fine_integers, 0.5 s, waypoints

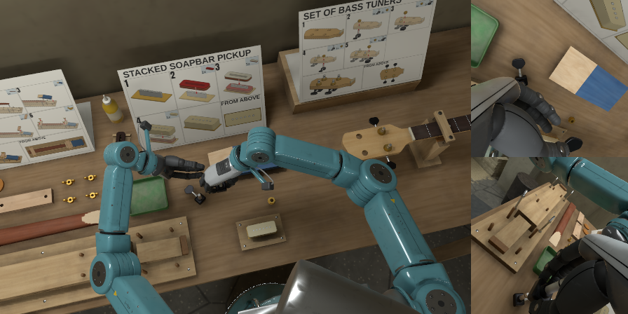R 455 113 201, -1 1 -100, 1 100 1, 24, tips 16 26 124, 23 66 125, 7 65 125. L 516 161 199, -23 -96 -12, -2 -12 99, 23, tips 15 -28 125, 24 -66 125, 7 -66 125. Base. Camera 119 138 1273, 36 -7 -93, -20 -98 0
45450,11313,20134,-158,-31341,-118,2419,1568,2635,12420,2317,6566,12497,656,6543,12506,51553,16143,19880,16869,-1940,-1813,2338,1520,-2777,12461,2373,-6591,12549,656,-6640,12522,0,0,0

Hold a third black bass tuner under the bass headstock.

45586,11228,20226,-71,-31354,-110,943,1776,5136,11606,2179,5414,12126,567,5278,12037,51546,16126,19897,16868,-1943,-1813,2344,1529,-2750,12465,2369,-6541,12548,653,-6648,12519,1,0,0
